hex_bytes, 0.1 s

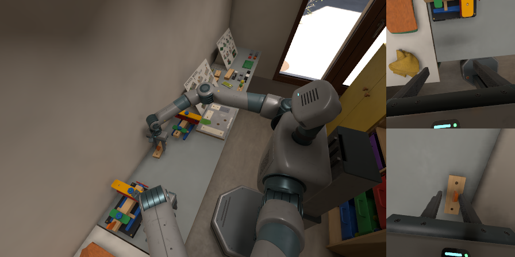R -224 1005 689, 0 100 0, -95 0 30, 50. L -104 755 166, 0 100 0, 36 0 93, 128. Base. Camera 1052, 0 76 65, 100 0 0

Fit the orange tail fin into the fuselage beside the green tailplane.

800800800800800800EC8800800800800800800000800800800
